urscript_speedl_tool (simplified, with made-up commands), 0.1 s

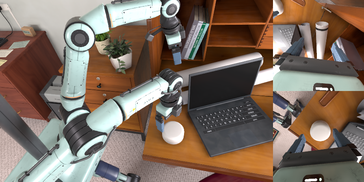R 57 625 409, 0 100 -1, 71 1 71, 94. L 111 457 635, 17 97 15, -5 -15 99, 94. Camera 726, -9 73 68, 99 12 0

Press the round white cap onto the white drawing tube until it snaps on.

right: speedl(in_tool([0.003, 0.011, 0.044, 0.00, 0.00, 0.00]), a=5)
right: rq_move(0)
left: speedl(in_tool([-0.119, 0.041, 0.200, -0.19, -0.11, -0.19]), a=5)
left: rq_move(0)
